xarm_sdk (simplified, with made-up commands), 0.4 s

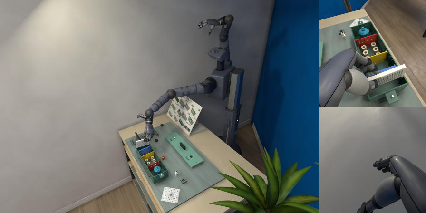R 222 9 825, 68 7 -73, 59 54 60, 96, tips 15 -12 123, 21 106 124, 4 106 125, -13 107 122, -28 104 102. L 299 861 143, 24 41 -88, 90 -42 5, 4, tips 14 -36 124, 25 -54 125, 4 -55 125, -10 -43 56, -22 -42 51. Base. Camera -627 1666 1219, 56 -63 -53, -78 -62 -10
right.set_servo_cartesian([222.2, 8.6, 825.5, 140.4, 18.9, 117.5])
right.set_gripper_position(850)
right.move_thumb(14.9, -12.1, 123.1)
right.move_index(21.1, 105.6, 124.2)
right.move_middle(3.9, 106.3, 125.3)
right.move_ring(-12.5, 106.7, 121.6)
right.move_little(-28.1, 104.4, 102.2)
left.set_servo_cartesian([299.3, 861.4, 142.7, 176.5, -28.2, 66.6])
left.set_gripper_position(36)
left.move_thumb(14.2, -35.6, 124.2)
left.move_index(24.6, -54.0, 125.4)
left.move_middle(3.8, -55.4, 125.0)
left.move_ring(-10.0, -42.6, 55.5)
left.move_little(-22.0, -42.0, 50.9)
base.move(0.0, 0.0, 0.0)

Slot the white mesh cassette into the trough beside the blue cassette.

right.set_servo_cartesian([221.9, 8.5, 825.5, 140.4, 18.9, 117.5])
left.set_servo_cartesian([299.5, 864.0, 131.9, 176.7, -25.4, 66.6])
left.set_gripper_position(0)
left.move_thumb(18.4, -63.7, 111.9)
left.move_index(19.8, -37.1, 117.1)
left.move_middle(4.8, -42.1, 117.6)
left.move_ring(-10.1, -42.9, 55.2)
left.move_little(-21.7, -42.0, 50.9)
